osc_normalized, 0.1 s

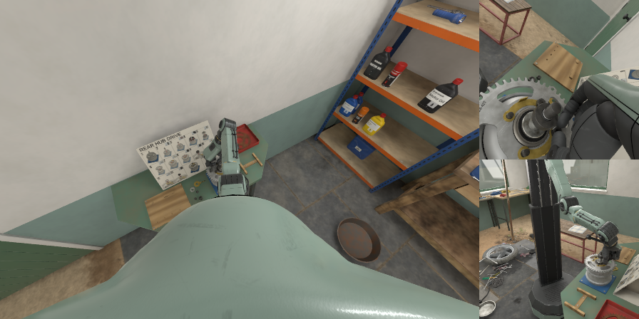R 611 105 141, 4 -8 -100, -44 89 -9, 0, tips 22 42 129, 24 69 131, 8 53 83, -13 49 74. Base. Head -3 58. Camera 99 -4 992, 53 -3 -85, -5 -100 0

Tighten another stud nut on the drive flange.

[0.003, -0.010, 0.001, -0.006, 0.003, -0.270, 1.00, 0.000, 0.000, 0.000, 0.000, 0.000, 0.000, 0.000, 0.000, -0.011, 0.000, 0.007, -0.011, 0.000, 0.000, 0.000, 0.000, 0.000]
